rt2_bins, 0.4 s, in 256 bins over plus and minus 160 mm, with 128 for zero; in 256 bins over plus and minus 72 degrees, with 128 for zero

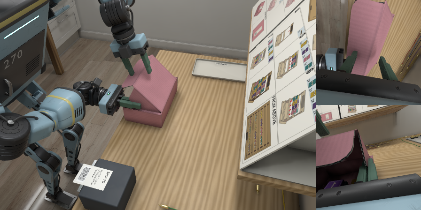R 590 -48 84, 100 4 -3, 4 -100 1, 2. L 573 31 169, 30 1 -95, 95 4 30, 58. Base. Camera 879 -624 682, -26 68 -69, 95 32 -3

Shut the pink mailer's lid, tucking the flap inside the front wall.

0 128 128 128 128 128 128 254 142 128 119 129 108 127 122 128 128 128
